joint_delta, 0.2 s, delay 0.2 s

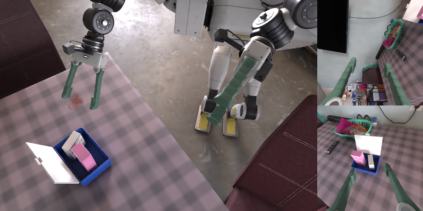R joints 48 133 -3 115 -40 6 -36, 633 -573 204, 69 -15 -71, -22 -98 0, 90. L joints 158 -4 -66 80 -70 -47 52, 730 -166 422, 90 -40 -17, -19 0 -98, 90. Torso joints 189. Camera 1040 -232 880, -54 -11 -84, -20 98 0

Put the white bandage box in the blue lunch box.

done
